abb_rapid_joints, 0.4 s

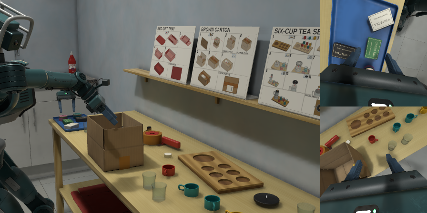R joints 129 61 -125 124 -114 60 70, 508 -257 252, 67 0 -74, -1 -100 -1, 70. L joints 112 107 -115 75 -78 89 -102, 245 639 92, 8 -30 -95, -94 -33 2, 71. Torso joints 361. Base. Camera 462 -1701 616, 16 96 -21, 99 -16 1
T_ROB_R: MoveAbsJ [129.1,60.8,-125.2,123.6,-114.3,60.2,70.3], vmax, fine, tool0;
T_ROB_R: g_MoveTo 70.4;
T_ROB_L: MoveAbsJ [112.0,107.5,-115.0,74.9,-77.9,89.5,-102.2], vmax, fine, tool0;
T_ROB_L: g_MoveTo 71.1;
Set_torso [361.2];
Set_base [0.0,0.0,0.0];

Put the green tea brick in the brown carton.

T_ROB_L: MoveAbsJ [110.1,106.0,-124.3,75.0,-73.8,79.4,-103.5], vmax, fine, tool0;
T_ROB_L: g_MoveTo 65.1;
